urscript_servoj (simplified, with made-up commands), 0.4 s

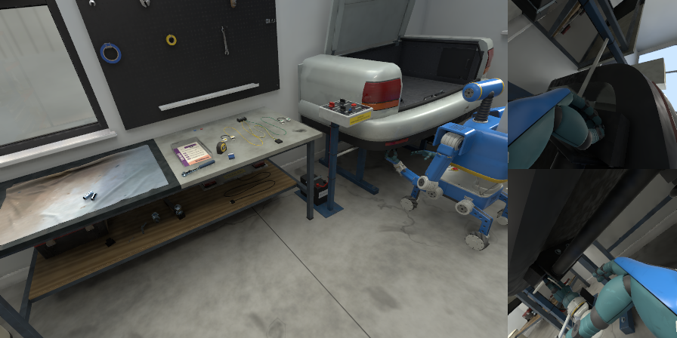R joints -26 18 -35 123 85 -15 7, 346 46 98, 12 99 0, 99 -12 0, 96, tips 15 -12 123, 21 106 124, 4 106 125. L joints 1 18 -30 87 50 85 115, 451 246 190, 0 0 100, -78 -62 0, 6, tips 17 -36 123, 23 -56 124, 6 -57 124. Torso joints 109. Base. Camera -695 2000 1262, 77 -37 -52, -48 -87 -10
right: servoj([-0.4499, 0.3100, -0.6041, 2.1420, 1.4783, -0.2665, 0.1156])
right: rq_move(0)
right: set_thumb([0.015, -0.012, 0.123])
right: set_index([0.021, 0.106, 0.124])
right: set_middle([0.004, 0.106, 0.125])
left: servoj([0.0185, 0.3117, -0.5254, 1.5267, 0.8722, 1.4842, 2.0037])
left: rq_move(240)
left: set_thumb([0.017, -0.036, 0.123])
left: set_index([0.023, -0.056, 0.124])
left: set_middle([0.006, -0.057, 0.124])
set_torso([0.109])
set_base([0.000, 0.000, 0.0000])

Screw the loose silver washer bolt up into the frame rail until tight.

right: set_index([0.021, 0.106, 0.125])
left: servoj([0.1632, 0.0615, -0.3006, 1.2682, 0.7746, 1.7885, 1.5659])
left: rq_move(255)
left: set_thumb([0.017, -0.035, 0.123])
